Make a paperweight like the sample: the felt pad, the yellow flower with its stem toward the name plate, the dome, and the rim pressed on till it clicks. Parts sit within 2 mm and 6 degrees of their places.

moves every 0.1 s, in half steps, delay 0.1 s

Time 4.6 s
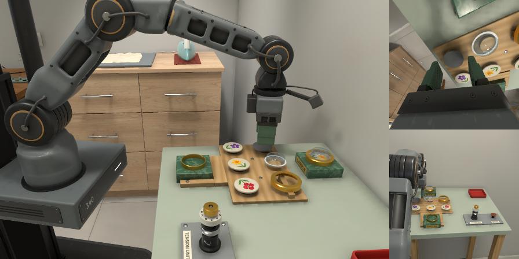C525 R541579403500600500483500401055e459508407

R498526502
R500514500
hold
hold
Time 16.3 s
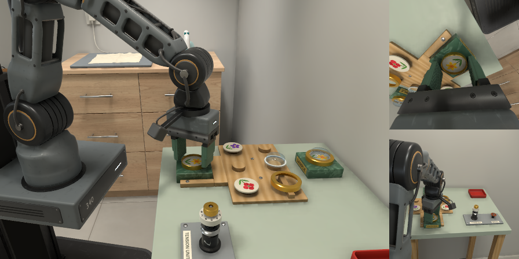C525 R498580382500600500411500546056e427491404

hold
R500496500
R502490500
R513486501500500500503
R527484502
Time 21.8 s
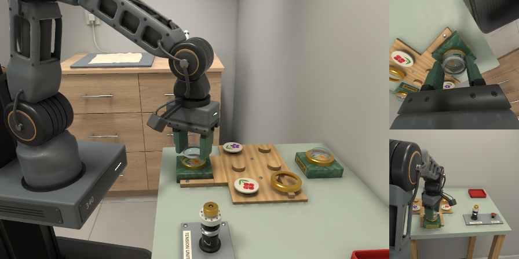C525 R498576382500600500411500547047e425490404

hold
hold
R500510500
R500518498
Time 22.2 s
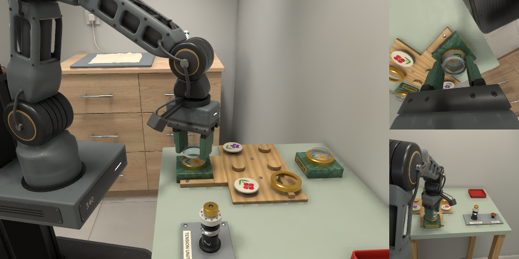C525 R498576382500600500411500546047e425490404

R500518498
R500514500
R500510500
R500506500500500500509
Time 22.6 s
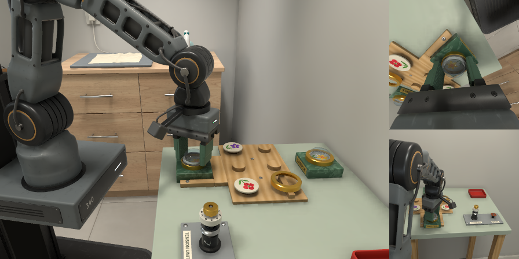C525 R498580382500600500411500546047e427491404

hold
hold
R500500500
hold
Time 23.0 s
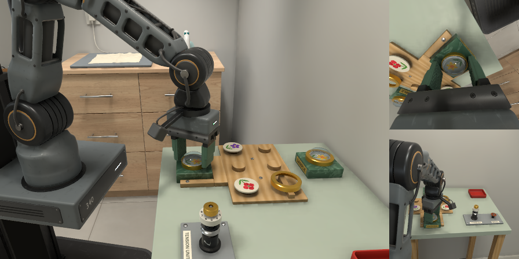C525 R498580382500600500411500547056e427491404

hold
R500492500
R500482500500500500513
R506472499
R517470494
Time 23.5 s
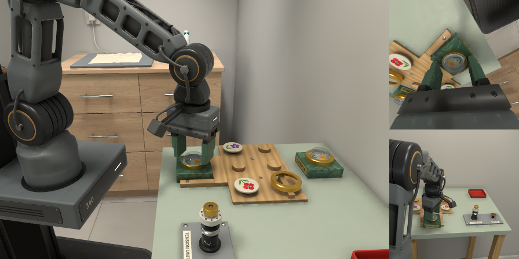C525 R498578382500600500411500547056e426490404

R542478484
R566488477
R587496470
R597500466
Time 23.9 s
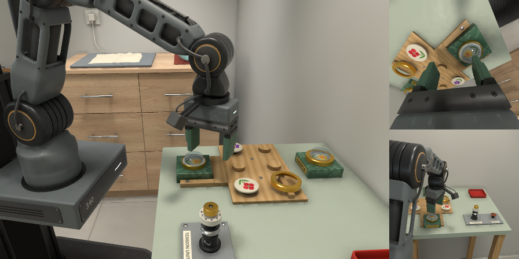C525 R510573378500600500412500547069e432492402

R601504465
R601504465
R597510467
R587516470
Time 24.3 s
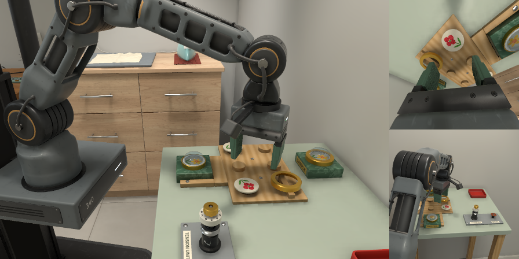C525 R532574370499600500412499547069e451503396

R566516477
R540510487
R519504494
hold
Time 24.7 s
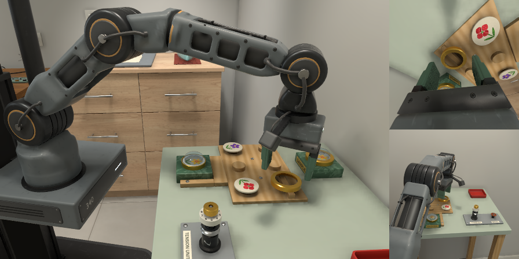C525 R544577365500600500412499547069e464517391

hold
hold
R500514502500500500497
R499526504
R499526504
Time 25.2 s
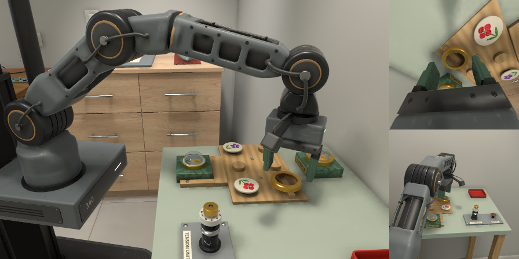C525 R544578365500600500412500547069e465517391

R498520502
R500514500
R500506500
R500502500
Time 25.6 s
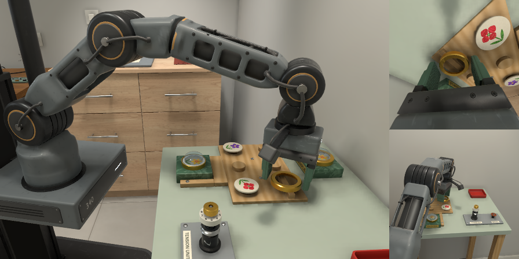C525 R544583366500600500412500547066e465518392

hold
R500500500500500500487
hold
hold
hold
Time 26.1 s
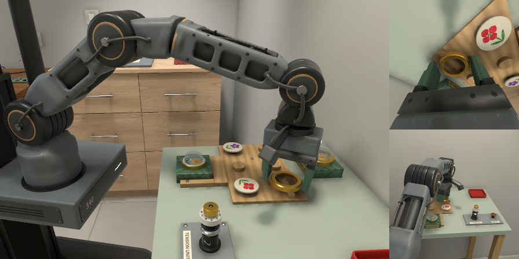C525 R544583366500600500412500547063e465518392

hold
hold
R500500500500500500492
hold
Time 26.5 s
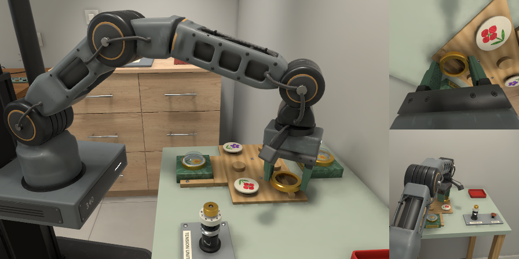C525 R544583366500600500412500547058e465518392

hold
R500488500
R498476500
R493464504
R485456506
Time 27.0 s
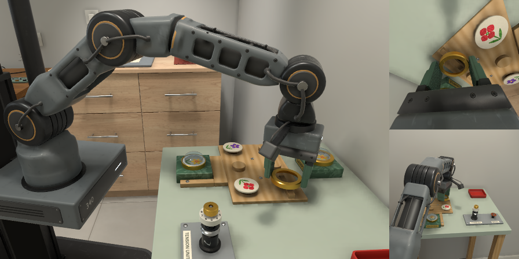C525 R544580366500600500412500547058e464517392

R460466513
R433482521
R413492530
R403496534
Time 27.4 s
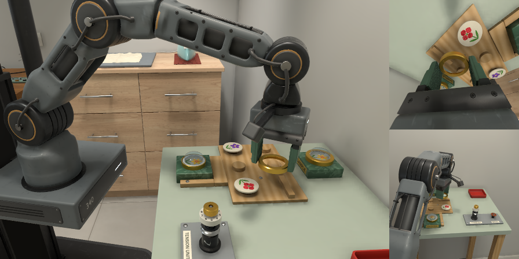C525 R535574369500600500412500547058e456508394

R399498533
R399500533
R405500532
R415498530
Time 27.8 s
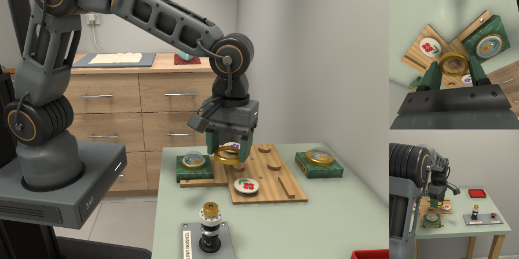C525 R513573377500600500412500547058e437495400

R435498521
R460500513
R483500506
R496500501
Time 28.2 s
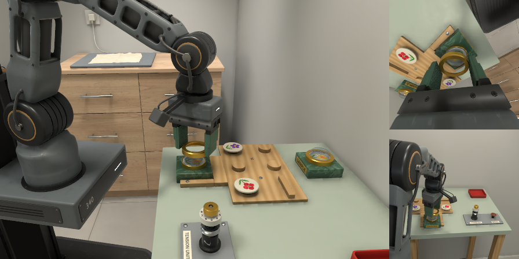C525 R499573382500600500411500547058e424490404

hold
hold
R500512500
R500524500
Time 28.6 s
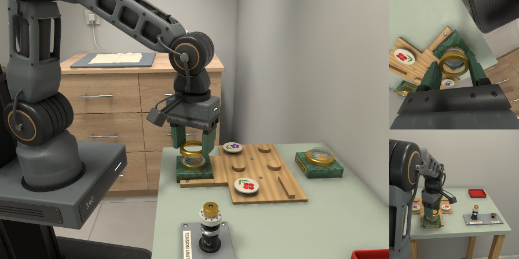C525 R498574382500600500411500547058e424490404

R500524498
R500518498
R500514500
R500510500
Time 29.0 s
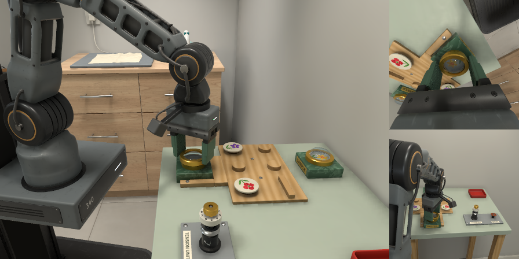C525 R498579382500600500411500547058e426490404

R500510500
R500512500
R500508500
hold
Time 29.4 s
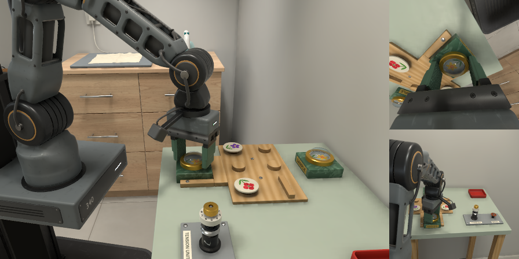C525 R498581382500600500411500547058e427491404

hold
R500502500500500500510
R500502500500500500507
hold
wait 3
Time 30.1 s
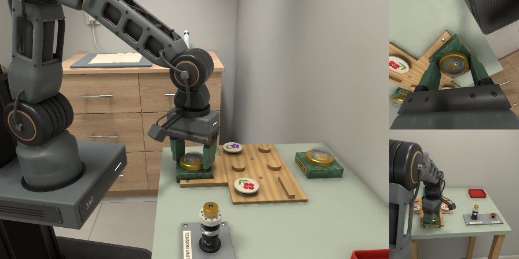C525 R498581382500600500411500546065e427491404

R500494500
R500484500
R500482500500500500481
hold
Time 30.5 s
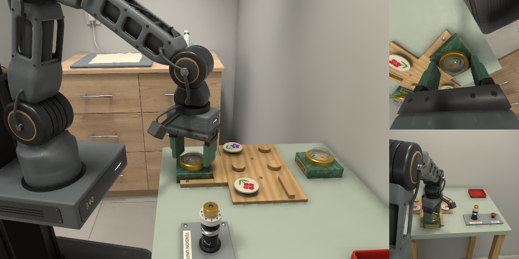C525 R498579382500600500411500546060e426491404

hold
R500500500
R500504500
R500512500
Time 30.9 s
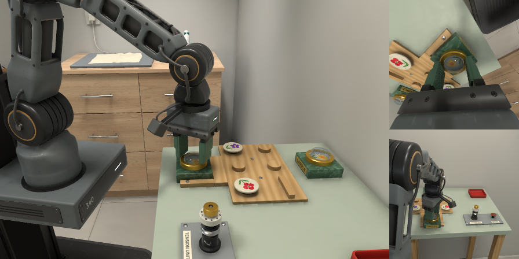C525 R498578382500600500411500546046e426490404

R500518500
R500518500
R500526500
R500532500
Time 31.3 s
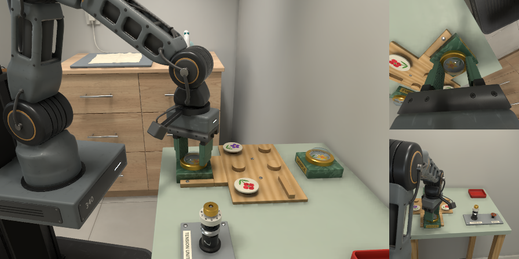C525 R498580382500600500411500546046e427490404

R500534500
hold
hold
R500520500
R500500500500500500540
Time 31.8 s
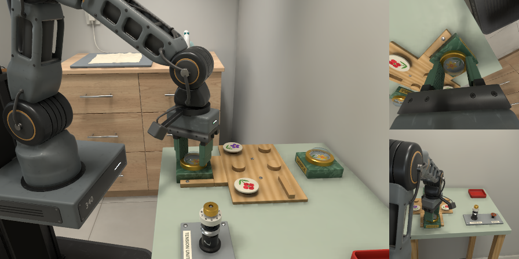C525 R498580382500600500411500546046e427491404

R500460500500500498540
R498416498500500498540
R492396500500500500540
R489402498500500500540
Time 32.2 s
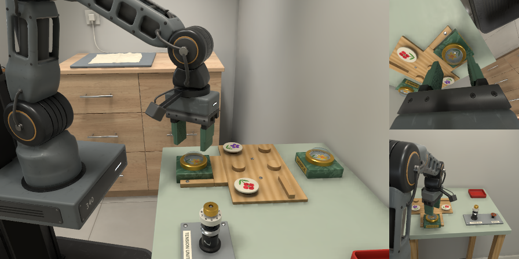C525 R498568382500600500411500547057e423490405

R489426498500500500533
R492454500
R498480500
R500494500
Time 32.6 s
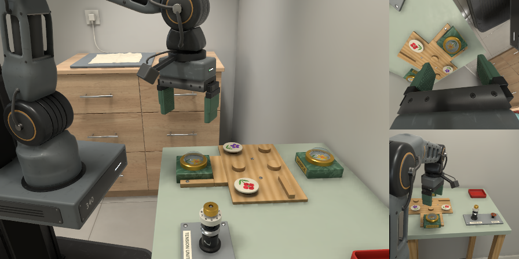C525 R496554382500600500412500547092e417488407

hold
hold
hold
hold
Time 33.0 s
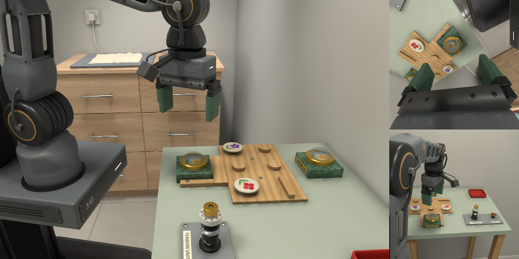C525 R496553382500600500412500547094e416488407

hold
hold
hold
hold
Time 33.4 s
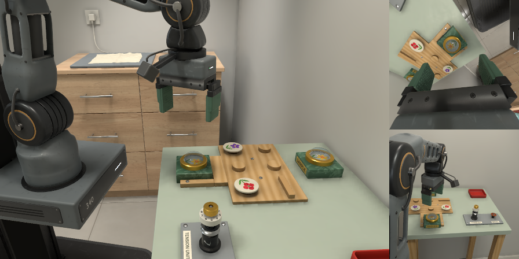C525 R496553382500600500412500547094e416488407

done
